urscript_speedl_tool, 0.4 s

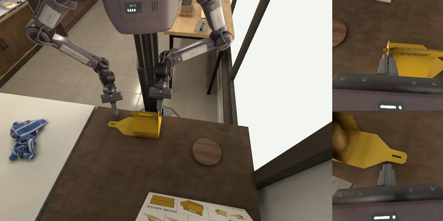R -299 794 545, 15 75 -65, -97 0 -23, 0. L -38 691 485, -8 74 -66, -99 0 12, 0. Base. Camera 833, 0 82 58, 100 1 0

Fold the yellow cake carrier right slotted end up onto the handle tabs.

speedl(in_tool([-0.008, 0.008, 0.034, 0.00, 0.00, 0.00]), a=5) # right
rq_move(254) # right
speedl(in_tool([-0.001, -0.020, 0.001, -0.11, 0.01, -0.10]), a=5) # left
rq_move(255) # left
set_base([0.000, 0.000, 0.000])
